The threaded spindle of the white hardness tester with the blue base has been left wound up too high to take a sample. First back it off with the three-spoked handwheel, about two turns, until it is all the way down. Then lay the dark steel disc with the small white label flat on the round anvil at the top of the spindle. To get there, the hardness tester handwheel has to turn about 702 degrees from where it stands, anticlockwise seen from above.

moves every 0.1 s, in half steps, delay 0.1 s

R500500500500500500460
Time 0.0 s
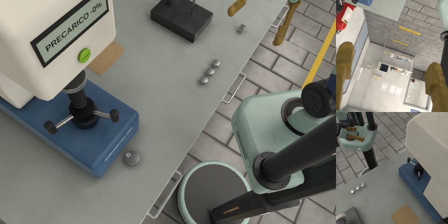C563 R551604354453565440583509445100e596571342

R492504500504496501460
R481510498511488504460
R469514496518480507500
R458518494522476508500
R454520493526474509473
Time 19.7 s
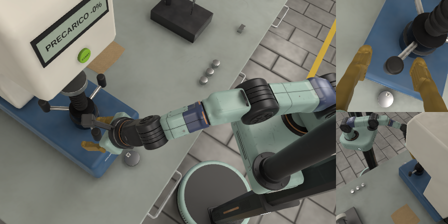C563 R464665316439575526539499592056e549609314

R512500510494496491500
R523500514492494481500
R535502523491490473500
R544502538490486471500
R551502559493480477500
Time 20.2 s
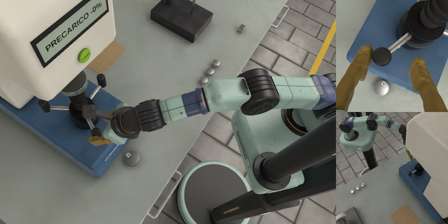C563 R471666320450585516531500595038e549604319

R548502586497476484500
R529502604498472492500
R506502609500468498500
R480502602501470504500
R461502590502474510500
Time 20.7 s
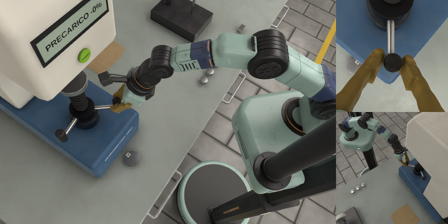C563 R476666344453588501504501600023e552599336

R449500570502478520500
R448500553502482528500
R456498535500486529497
R469498520500490522532
R482498512501494514500
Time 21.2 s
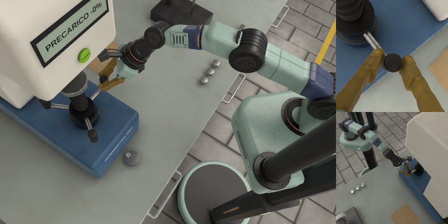C563 R465666356436577491487501599023e550610345

R491498506502498508500
R495498505501500504500
hold
hold
hold
R502500498
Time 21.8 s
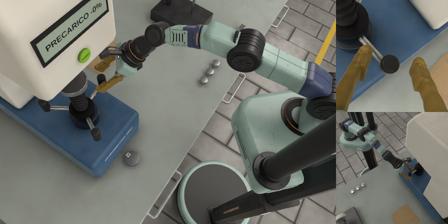C563 R464666357433574490486500599055e550611346

hold
hold
hold
R526484505501504494500
R549470502501510485500
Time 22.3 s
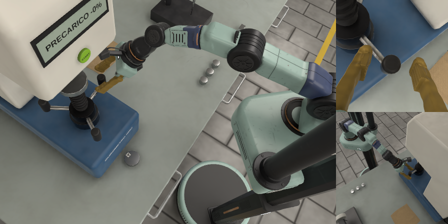C563 R464665357434575491486500599055e550611346

R557466478502516477500
R549474449501520473500
R529486421501524473500
R511496402500528478500
R500500392500530488500
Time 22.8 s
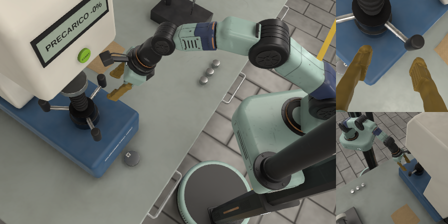C563 R475659345449586502504500600055e554596338

R498502390502530498500
R499500392502528510500
R494500401504526522500
R475512428506524527500
R457526458506520527500
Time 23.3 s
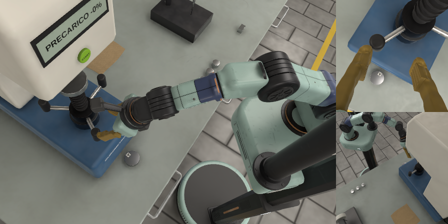C563 R472660317444581520532499595055e553598316

R449532490504514522500
R455528511503510514466
R477516515
R496504509498500500500
R512500508496496491500
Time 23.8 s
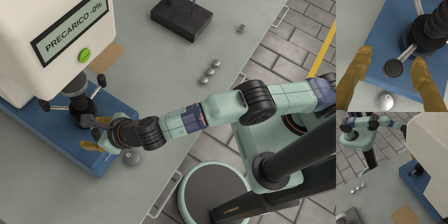C563 R464666316438574526539500592054e549610314

R523500514492492481500
R536502525491490473500
R545504540490488469500
R552502563493482475500
R554502583495476485497
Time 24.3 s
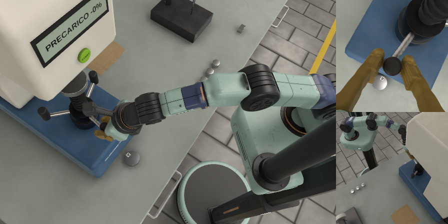C563 R473666323453587513528500596023e550602322

R536500599498470492500
R513500605500468498500
R484500603501468504500
R464500593502472510500
R452500573502478520500
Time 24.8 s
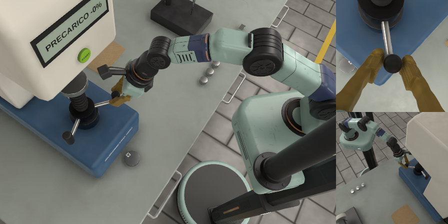C563 R474666348451587499499501600023e551602339

R448500553502482528500
R456498535500486529500
R468498523498490523532
R480498512501494516500
R489498506502498510500
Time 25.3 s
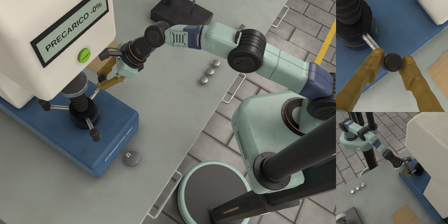C563 R464666357435575490486501599023e550611346

hold
hold
hold
hold
hold
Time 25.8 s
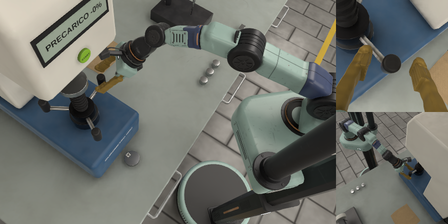C563 R464666357433574491486500599055e550611346

R525484503501504494500
R549470502501510485500
R557468480502516477500
R549474451500520471500
R529486421500524471500
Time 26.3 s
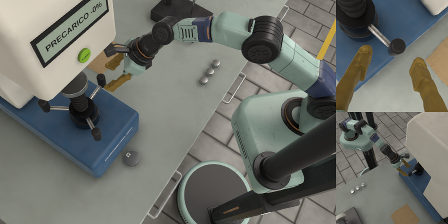C563 R474659353444583498496500600055e554597341

R511496402499526476500
R500500392500528488500
R500502390500530498500
R501500394502528510500
R497500403504526520500
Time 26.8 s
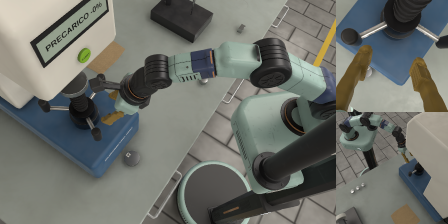C563 R475659326451587512522499597055e553596323

R475512428505524525500
R457526458506522527500
R449532490504516522500
R455528509503508514466
R476518513
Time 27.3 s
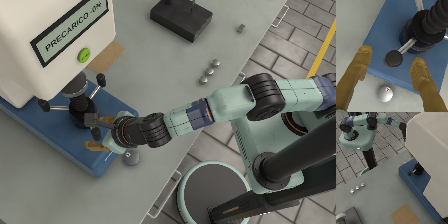C563 R466664315440576525538499593055e550606314

R498506509498500500500
R512500510496498491500
R523500514494494483500
R531502522491492475500
R537502529489490474500
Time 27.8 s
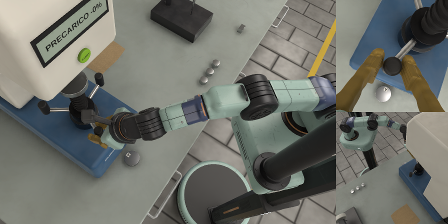C563 R467666318444580521535500594023e549609316

R535502530492492481500
R528500525496494489497
R520500516
hold
hold
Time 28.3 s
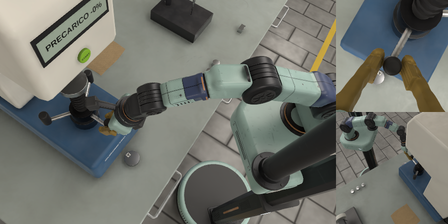C563 R473666323454588514530501595023e550603321

hold
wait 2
R504500501502500498540
R508498498500500498540
R523482493498498500540
R542466487495496503540
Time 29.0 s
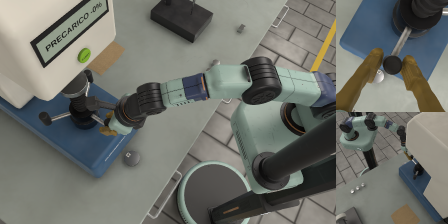C563 R474665323454588513529501596047e551600321

R561478479485492505531
R572504473477488507500
R568538474477490509500
R560566476482494510500
R544564477487496509500
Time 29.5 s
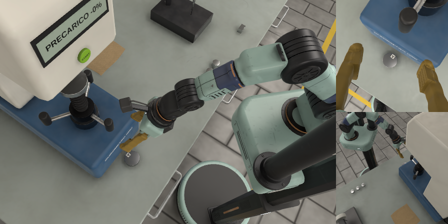C563 R491669316447585495521519596078e561586323

R527546491497500505500
R516534497503502504500
R513530495503500504500
R515530493503500504500
R515530493503500504500
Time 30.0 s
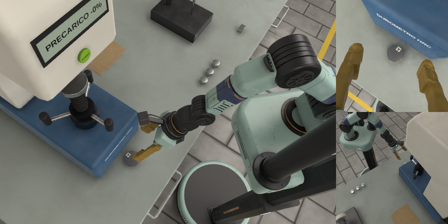C563 R495679315443582495520520596078e559588322

R511544494506498509500
R509568494515498515500
R503580495523498522500
R498572500525496523500
R494556501523496522500
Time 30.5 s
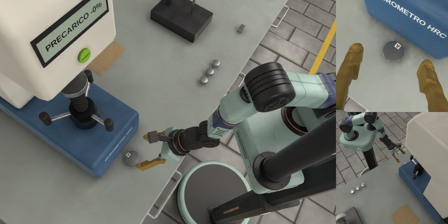C563 R497696313431572505516508598078e551604314

R492538502518498517500
R494522501512500510500
R498508500505500505500
hold
hold
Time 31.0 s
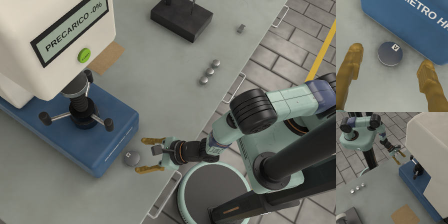C563 R496702314425565511515500599078e549613310

hold
R486516503500500500492
R473534506
R465542507
R465540507
R472534504
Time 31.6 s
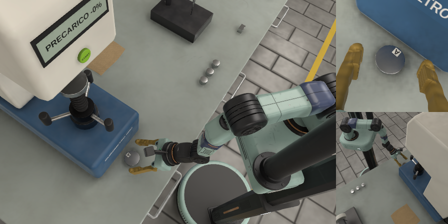C563 R490709315425565511515500599078e548620312

R482526502
R490512502
hold
R500500500
R500500500500500500473
hold
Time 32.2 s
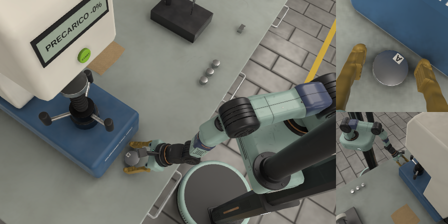C563 R486713315425565511515500599070e547627313

hold
hold
hold
R502500500500500500492
hold
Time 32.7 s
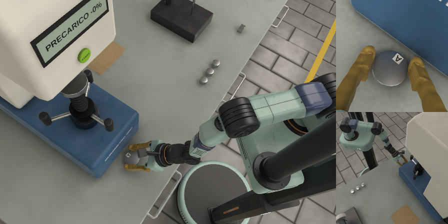C563 R486713315425565511515500599048e547627313

hold
R507476496
R514446491500502500500
R520416488500506500500
R524398487500510502500
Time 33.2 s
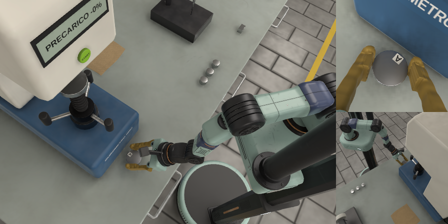C563 R489704314426566512516500599048e548616311

R520388490500510502500
R513386495500510502500
R505384503500512502500
R498384509500512502500
R491386514500512502500
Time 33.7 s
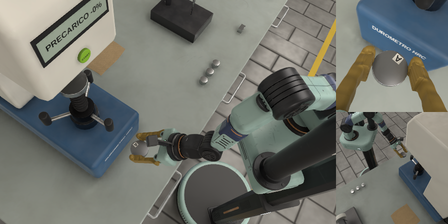C563 R492674313427566519526500597048e559591311

R487388519500512502500
R482386522502512502500
R477388525502510502500
R467392527500510502500
R455398531501510504500
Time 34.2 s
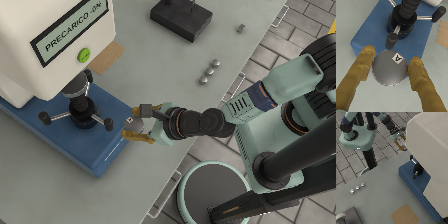C563 R487645319429565527535500594048e570579317

R438416537501510504500
R424436540500510502500
R430456537502508502500
R444474528
R470486514501502504500
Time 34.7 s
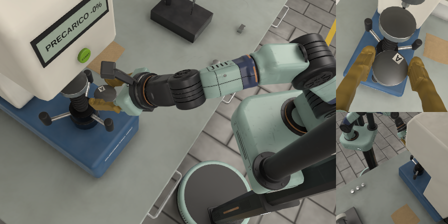C563 R471631327431565532542500591048e563584319

hold
hold
R504498499
hold
hold
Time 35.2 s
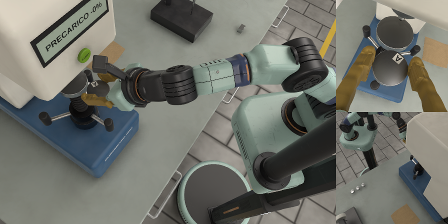C563 R469630329431564532543500591048e560587320

R484502509
R467502517
R459502521503500505500
R459502521506500511500
R467498519510500520500
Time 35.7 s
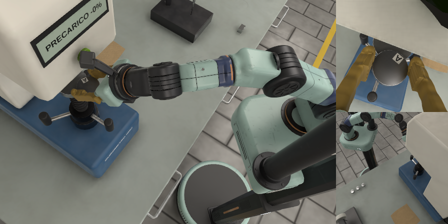C563 R462631332429563533543500590048e555594320

R474496513511500526500
R481492508512500528500
R485492507511500526500
R487492507511498522500
R489496504510498518500
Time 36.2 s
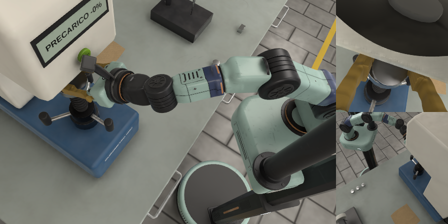C563 R455630335417540539543500590048e554596320

R491498504507500513500
R495500503504500509500
R495502503502500508500
R495506503501500506500
R496510503503500505500
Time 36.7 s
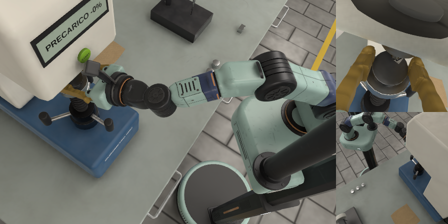C563 R453630336414531540542501591048e552598320

R496510503
R498508500502500502500
R502502500
R502502500500500500500
hold
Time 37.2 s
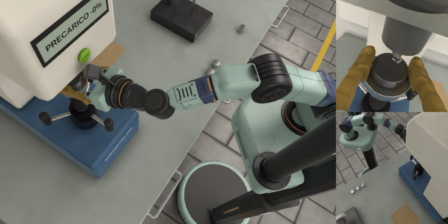C563 R452631336413528541542500591048e552599320

R502502500500500500530
hold
hold
hold
hold
hold
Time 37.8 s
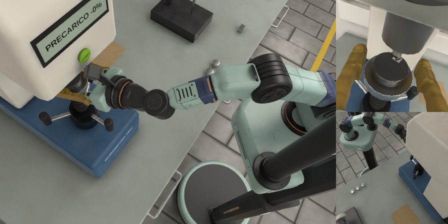C563 R453632336413528541542500591078e552599320

R506498499500500498500
R526496489499500496500
R552492477496500493500
R571490467492500481500
R582490463486500472500
